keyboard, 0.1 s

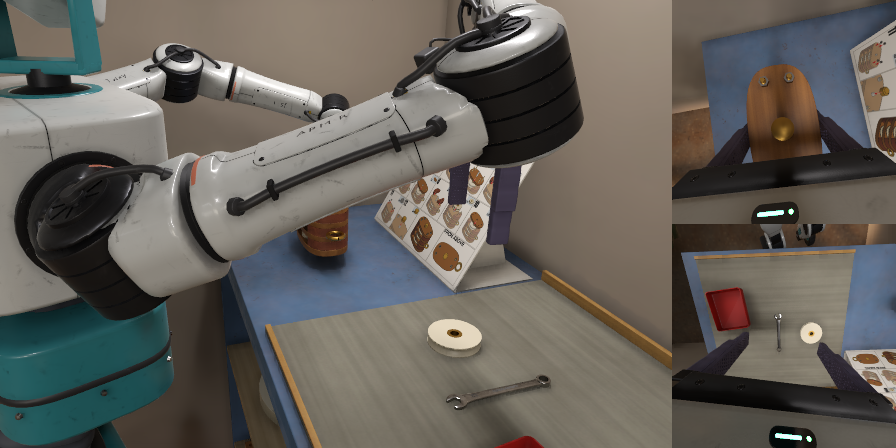R 185 257 671, 0 100 0, -15 0 99, 128. L -30 447 1169, -11 93 36, 96 0 29, 99. Base. Camera 552, 0 38 93, 100 -1 0

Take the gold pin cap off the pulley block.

L> d3 r12 s11 e3 x10
